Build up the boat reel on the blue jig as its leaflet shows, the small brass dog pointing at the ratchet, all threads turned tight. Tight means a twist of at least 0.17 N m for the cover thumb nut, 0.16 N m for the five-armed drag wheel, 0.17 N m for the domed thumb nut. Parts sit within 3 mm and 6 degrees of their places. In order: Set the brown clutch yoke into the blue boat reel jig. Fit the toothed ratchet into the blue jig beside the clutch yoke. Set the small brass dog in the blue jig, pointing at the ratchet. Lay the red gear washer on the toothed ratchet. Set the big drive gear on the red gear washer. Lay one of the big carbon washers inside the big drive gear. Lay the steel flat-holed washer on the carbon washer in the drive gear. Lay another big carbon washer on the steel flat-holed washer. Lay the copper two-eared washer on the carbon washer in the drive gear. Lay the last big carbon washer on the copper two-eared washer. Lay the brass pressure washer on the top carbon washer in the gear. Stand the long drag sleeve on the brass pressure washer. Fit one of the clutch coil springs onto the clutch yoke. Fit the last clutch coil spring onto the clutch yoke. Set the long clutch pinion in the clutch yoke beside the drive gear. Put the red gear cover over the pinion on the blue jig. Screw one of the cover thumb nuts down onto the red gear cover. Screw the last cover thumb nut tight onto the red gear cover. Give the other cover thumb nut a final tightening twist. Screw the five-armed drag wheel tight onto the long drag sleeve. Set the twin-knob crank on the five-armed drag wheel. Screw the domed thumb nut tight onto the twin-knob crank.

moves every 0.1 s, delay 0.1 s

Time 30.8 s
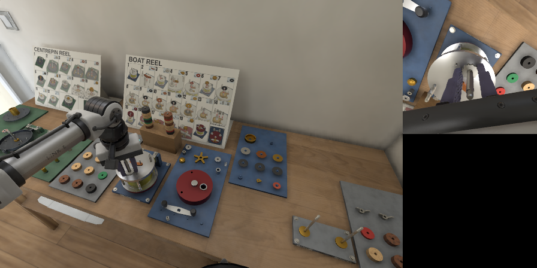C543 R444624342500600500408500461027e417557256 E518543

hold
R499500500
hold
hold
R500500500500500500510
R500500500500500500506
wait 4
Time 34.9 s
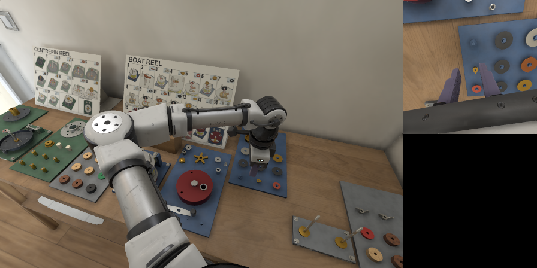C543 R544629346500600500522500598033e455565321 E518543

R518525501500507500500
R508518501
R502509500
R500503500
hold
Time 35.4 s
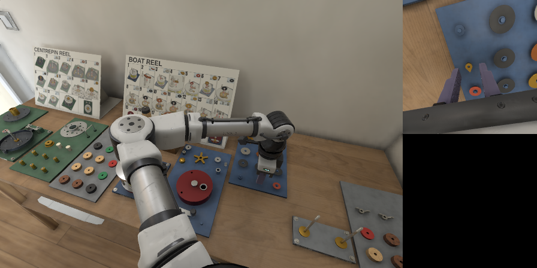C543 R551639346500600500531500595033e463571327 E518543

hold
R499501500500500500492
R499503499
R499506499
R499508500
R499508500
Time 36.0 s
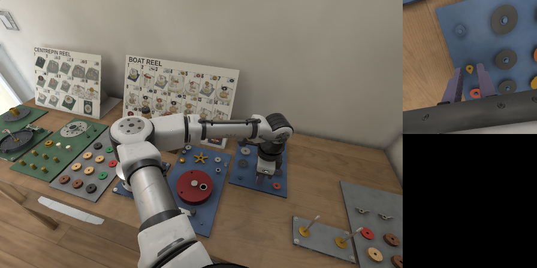C543 R551641346500600500531500595025e463572326 E518543

R499508500
R500505500
hold
hold
hold
R500500500500500500485
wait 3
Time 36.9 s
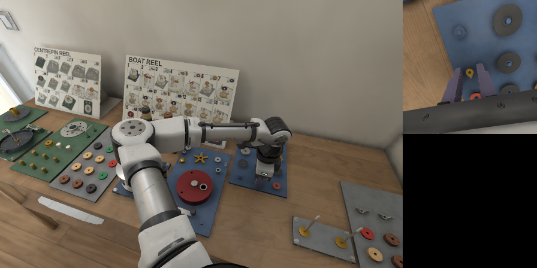C543 R551644346500600500531500595025e463574326 E518543

hold
hold
R500497500
R500492500
R496484500500498500497
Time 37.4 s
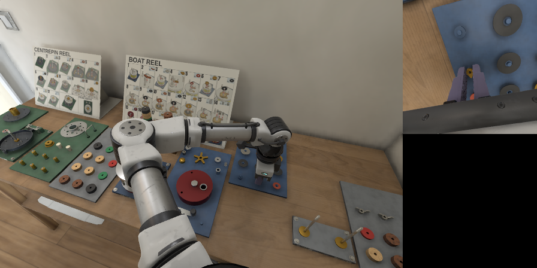C543 R551643346500600500531500595012e463573326 E518543

R490476499500495500500e491484494
R481472499500489500500
R472473498500480500500
R468477498500473500500
R468482498500469500500e475486479
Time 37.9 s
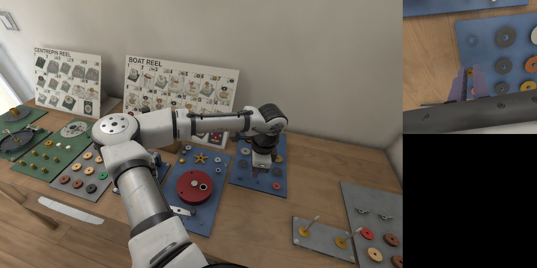C543 R543632346500600500514500599012e455567322 E518543

R469487498500468500500e476486478
R469490497500467500500
R469491498499467500500
R469492498499467500500
R469493498500466500500e480489475
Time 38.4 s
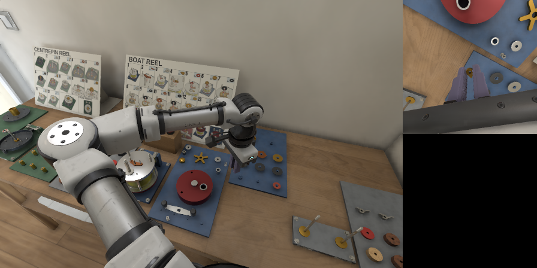C543 R526624344501600500455500589012e442561310 E518543

R468494498500466501500
R468494498500467501500
R468495498500467500500
R468495498500467500500e484492473
R468496498499467500500e486490473
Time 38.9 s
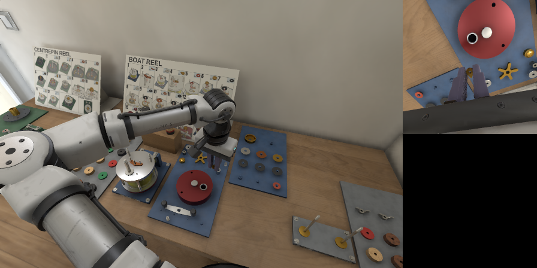C543 R508620344500600501411500545012e431557296 E518543

R468496497499467500500e487492473
R468497498500467500500e488493473
R468497498500467500500e490493474
R468498498500467500500e491493474
R467499498500467501500e493494476
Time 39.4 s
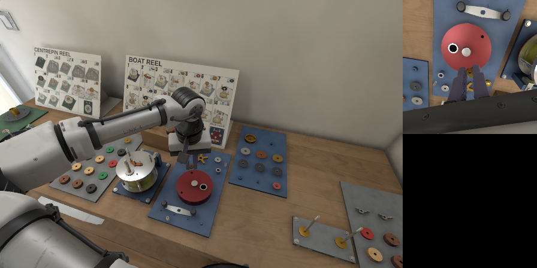C543 R491619343501600500401501484012e425552281 E518543

R467499498500467501500e494494477
R468499498500467500500e495494477
R468499498500467500500e495494477
R466500498500467500500e496495478
R464500497500469500500e497495478
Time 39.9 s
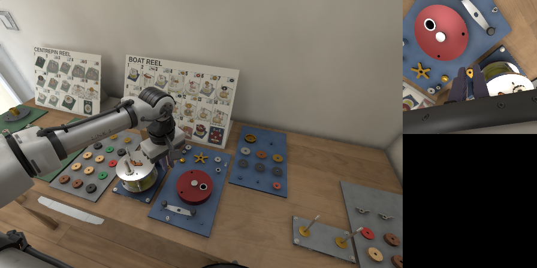C543 R473618342500600500429500429012e421549268 E518543

R461502497500473500500e497497478
R460503497500479500500e497500480
R466504498500487500500e497503485
R477506499500494500500e497504490
R487505499
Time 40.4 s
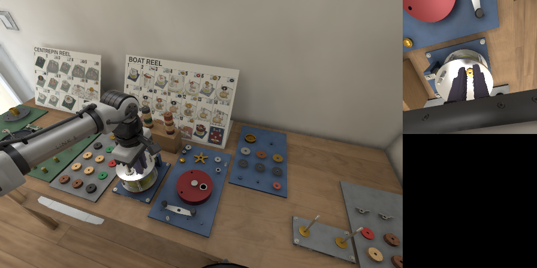C543 R453619340500600500467500406012e419549257 E518543

hold
R499500500
hold
hold
R500504500500498500500
R500507500
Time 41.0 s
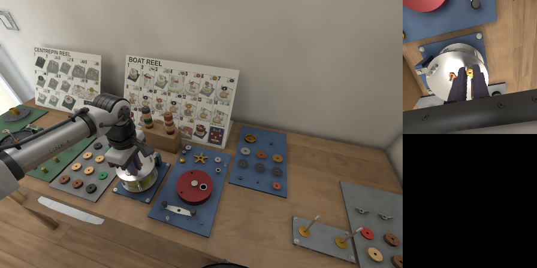C543 R450621340500600500468500405012e419550256 E518543

R501508500500499500500
R500507500
R500505500
hold
hold
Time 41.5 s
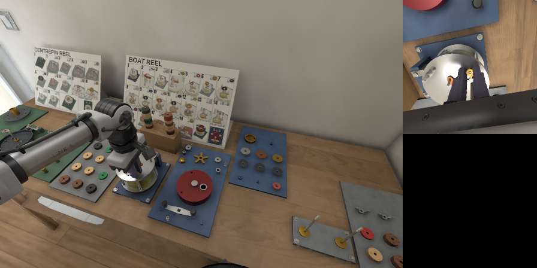C543 R450624340500600500470500405012e418551256 E518543

hold
R500500500500500500506
hold
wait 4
R501497500
R503491500
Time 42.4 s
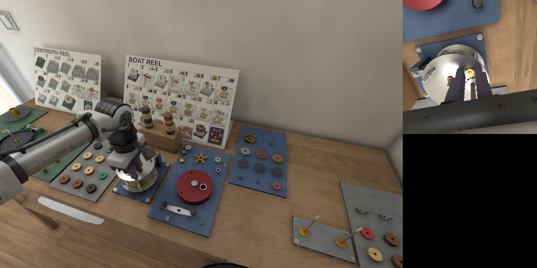C543 R450624340500600500470500405018e418551256 E518543

R512486500
R526483500500501500500
R541483501500503500500
R551488501500504500500e504502525
R556493501500506500500e504506530
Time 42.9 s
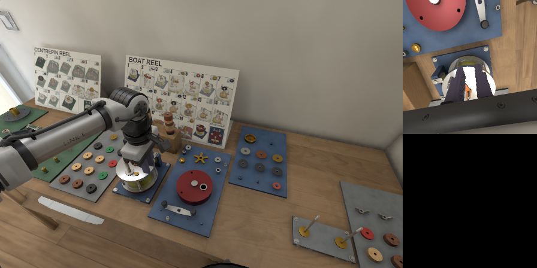C543 R464616340500600500468500405018e420548260 E518543

R558498502500507500500e508501536
R558500502500508500500e513496539
R558502501500508500500e516496541
R558504501500508499500e520497543
R558506501500508499500e523499545
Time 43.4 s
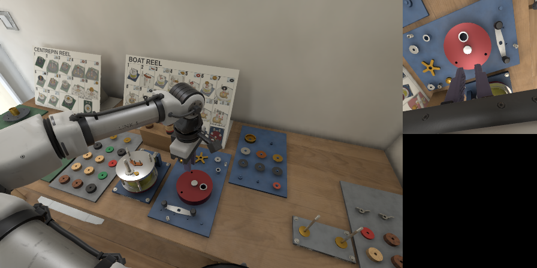C543 R495615341500600500455500411018e426547280 E518543

R557508501500507499500e526500545
R557509501500507500500e530500545
R557510501500508500500e535502545
R557511501500508499500e537505543
R556513501500508499500e540507541
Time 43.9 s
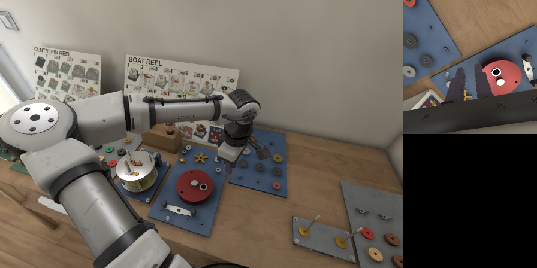C543 R526620341500600500443500418018e441547304 E518543

R556515501500508499500e543508538
R555518501500507500500
R554520501500506500500
R549523501501505499500
R540526501501503499500
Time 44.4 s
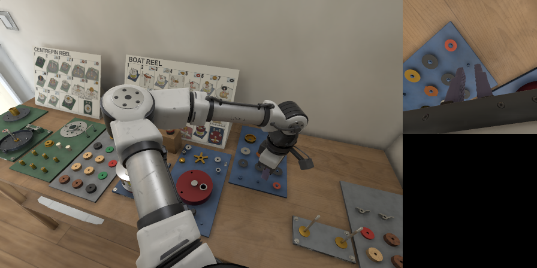C543 R556630341500600499432499426018e466552325 E518543

R527524501500502500500e528513514
R515519501e514507507
R505512500
R501505500
hold
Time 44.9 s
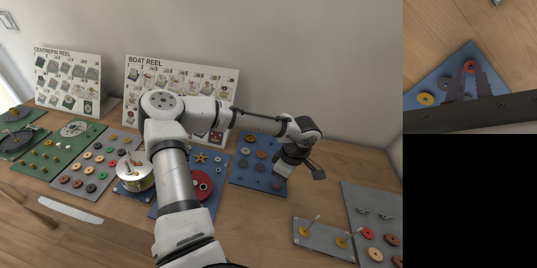C543 R566640341500600499431499428018e479559331 E518543

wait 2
R499501500500500499520
R499503500
R499505499
R499507499
R499509499
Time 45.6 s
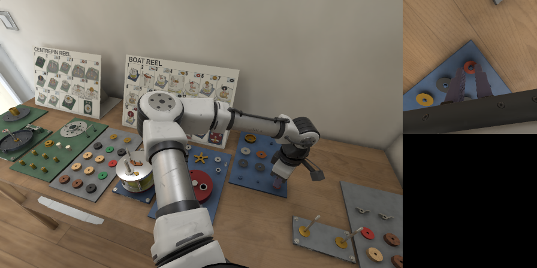C543 R566641341501600500431500428018e478560331 E518543

R499509500
R500506500
hold
hold
hold
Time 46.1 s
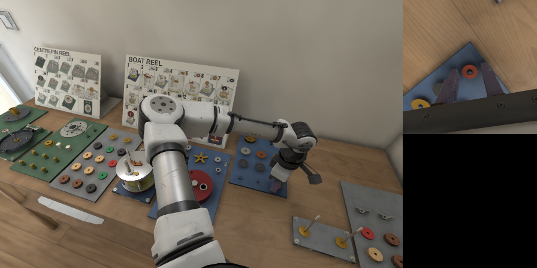C543 R565644341501600500431500428038e478562332 E518543

R500499500500500500484
hold
R500500500
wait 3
R499498500
R499493500
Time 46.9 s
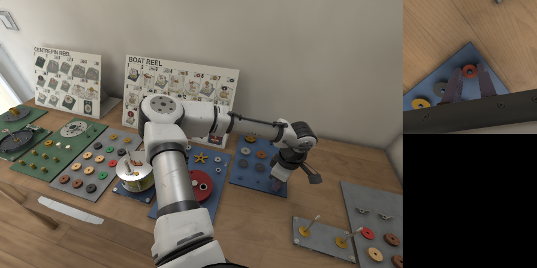C543 R565644341501600500431500428025e478561332 E518543

R496485500
R490477500e492486494
R480471500500502500500e480480488
R466467500500503500500
R455468500500504501500
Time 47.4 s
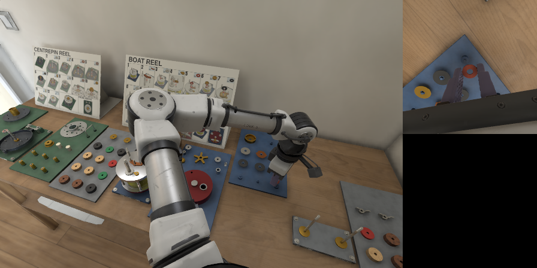C543 R561635341501600500430500429025e473556329 E518543

R450472500500505501500
R448476500500506500500e455488467
R446479500500507500500e456490463
R445481500499507501500e459494462
R445483500499507501500e461498460
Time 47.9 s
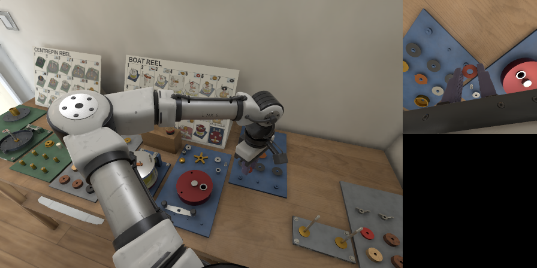C543 R534620341501600501423501436025e449549312 E518543

R445484500500506500500e465501459
R444485500500506500500e468501457
R443486500500507501500e472501457
R444488500500507501500e476504459
R444489500500507501500e479506460
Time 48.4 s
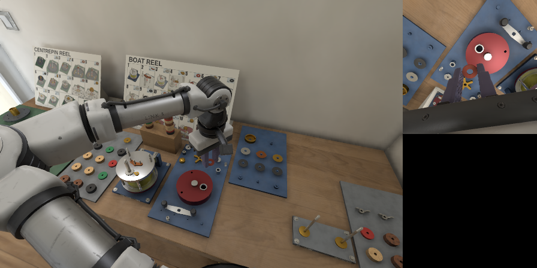C543 R504611342501600500415501447025e430549289 E518543

R443490500499507500500e482508462
R443491500500506500500e485507463
R443492500500506501500e488506466
R443493500500506501500e491506470
R442495500500506500500e492507471
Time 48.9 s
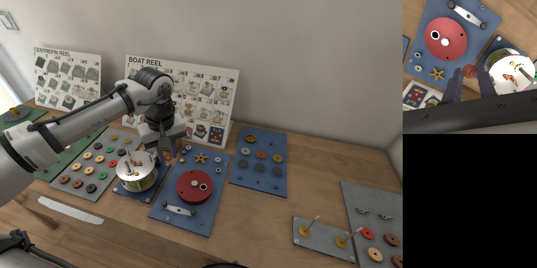C543 R473606342501600500410501457025e420553268 E518543

R445499500500505500500
R452503500
R464506500500501501500
R478508500
R490507500
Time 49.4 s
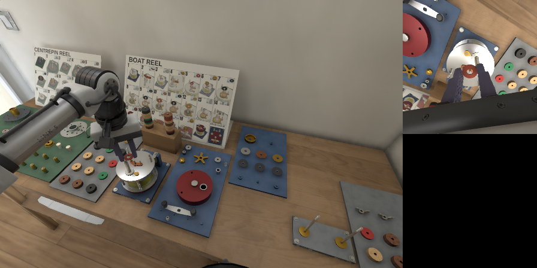C543 R446606342501600500407501464025e417558257 E518543

hold
hold
R500500500
hold
R500502501
R501504501e500499499
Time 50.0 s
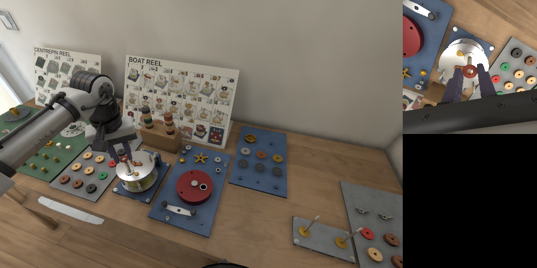C543 R444608342500600500407500464025e416559256 E518543

R501506500e500500499
R501506500e500501500
R500507500
R500507500
R500509500
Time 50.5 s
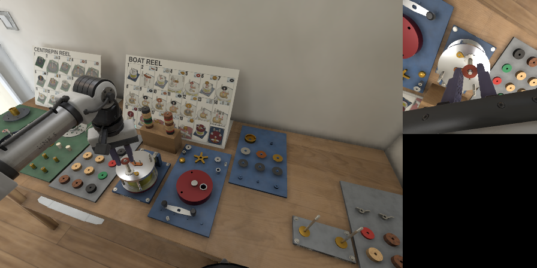C543 R444611342500600500407500464025e416559256 E518543

R500512500
R500517500
R500521500
R500520500
R500515500
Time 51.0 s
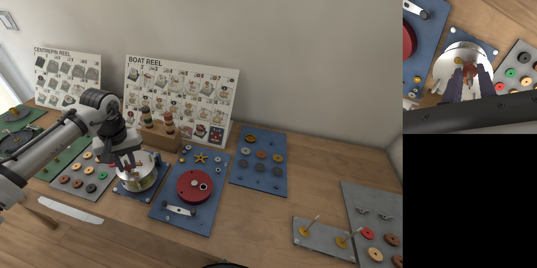C543 R444619342500600500407500464025e416564256 E518543

R500509500e500500500
Re500498499
hold
hold
R500500500500500500535
hold
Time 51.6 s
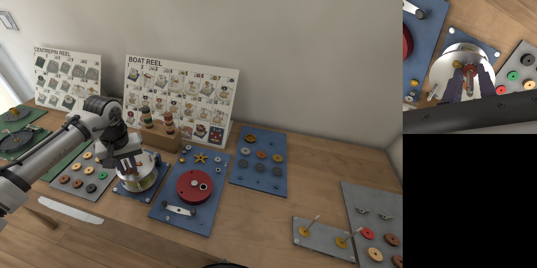C543 R444623342500600500407500464025e415565256 E518543

hold
hold
hold
hold
R500497500
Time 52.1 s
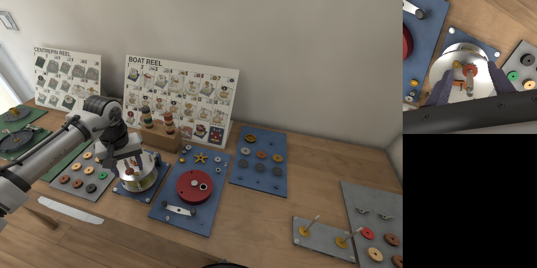C543 R444623342500600500407500464060e415565256 E518543

R500491500
R500480500
R500467500
R502461501e503480501
R505463502e504479504
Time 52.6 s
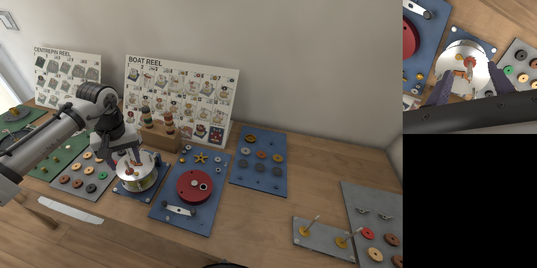C543 R444612342500600500407500464060e416562256 E518543

R514468507500501500500e505482511
R528473515e508482524
R540478521500501500500
R547484525500501500500
R550488527500502500500
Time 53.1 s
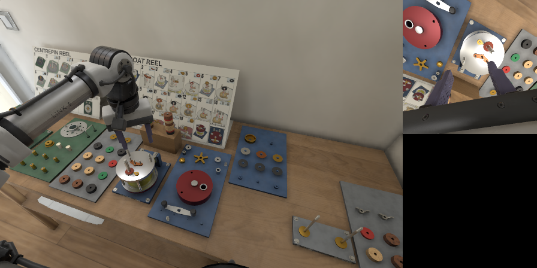C543 R457597349500600500406500465060e420552265 E518543

R552492528500503500500e519490545
R552495528e522490544
R552498528500502500500e525493544
R552500528500503500500e527496543
R552502528e530498543
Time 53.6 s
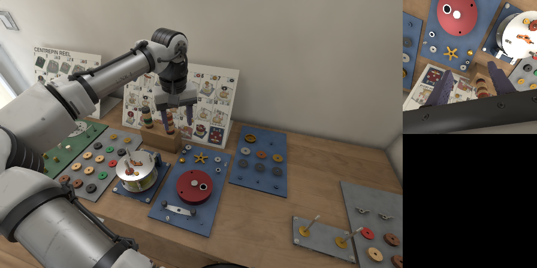C543 R486593364499600500405499469060e431547290 E518543

R552504528501502500500e532499540
R551506527501503500500e534501538
R551508527500503499500e537504538
R551510527500502499500e539506536
R551513527501502500500e541508533
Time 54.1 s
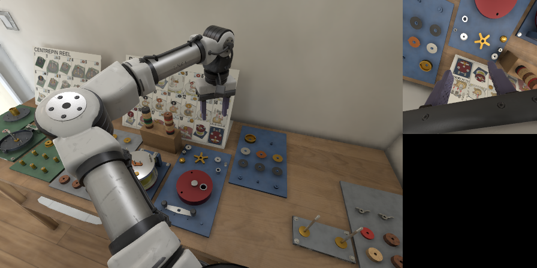C543 R514597379500600500404500474060e450547312 E518543

R550515527501503500500e544510531
R549518526e545511528
R547523526501502500500e545514525
R545529525501502500500e545517522
R541535523500502499500
